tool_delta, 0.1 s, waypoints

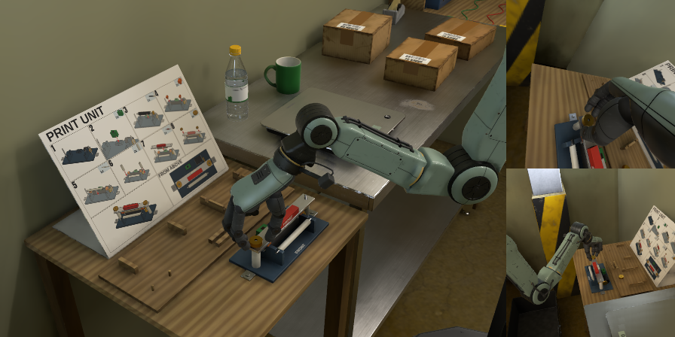R -5 765 892, 0 100 1, -97 1 -23, 32, tips 19 31 149, 31 82 150, 8 82 150, -13 49 79. Base. Camera 813, -1 56 83, 100 2 0

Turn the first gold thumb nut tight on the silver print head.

R499501502500501486499t501502500i500501500m500500500r500500501 B500500500
